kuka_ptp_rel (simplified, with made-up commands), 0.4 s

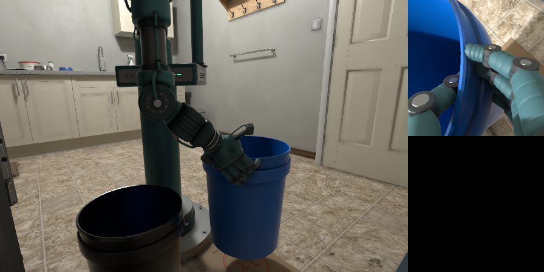R joints -20 87 94 -51 11 28, 344 385 484, -45 64 -62, 86 14 -49, 6, tips 0 -12 143, 35 -5 141, 12 4 145, -12 20 146, -35 26 146. Camera 985 347 724, -97 -14 -22, -14 99 -2

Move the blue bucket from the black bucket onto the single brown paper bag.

PTP_REL {A1 -1.69, A2 10.41, A3 -12.60, A4 -0.03, A5 1.16, A6 1.62}
GRIP(0.0)
